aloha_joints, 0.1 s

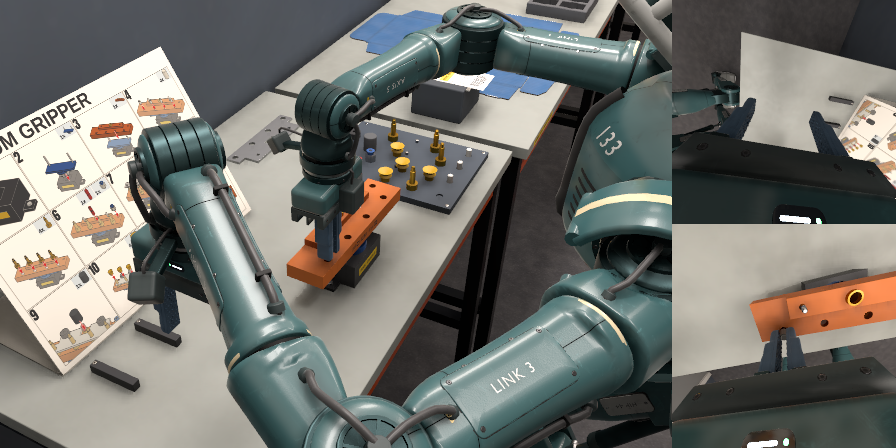R joints 93 -1 -90 78 -87 91 -101, 436 88 91, 0 0 -100, 0 -100 0, 9. L joints 90 67 -72 102 93 -108 -56, 435 362 171, 1 1 -100, 100 -2 1, 76. Torso joints 256. Base. Camera 75 758 699, 37 -71 -60, -89 -46 0
[1.577, 1.171, -1.259, 1.775, 1.620, -1.881, -0.982, 0.69, 1.621, -0.022, -1.571, 1.353, -1.519, 1.583, -1.769, 0.08, 0.256, 0.000, 0.000, 0.000]

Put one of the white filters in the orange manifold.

[1.577, 1.171, -1.259, 1.775, 1.620, -1.881, -0.982, 0.69, 1.613, -0.022, -1.577, 1.355, -1.526, 1.575, -1.768, 0.06, 0.256, 0.000, 0.000, 0.000]
